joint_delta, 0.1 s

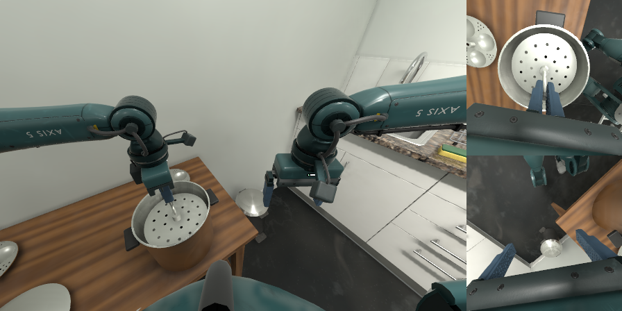R joints 125 48 -112 131 -69 79 -101, 323 -158 250, 1 1 -100, 4 100 1, 110. L joints 105 43 -96 120 -79 88 9, 374 139 230, 0 0 -100, -92 -39 0, 7. Torso joints 411. Base. Camera 116 -6 551, 79 -6 -62, -7 -100 0

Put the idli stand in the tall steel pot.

L460500476509449469508493 B500500500
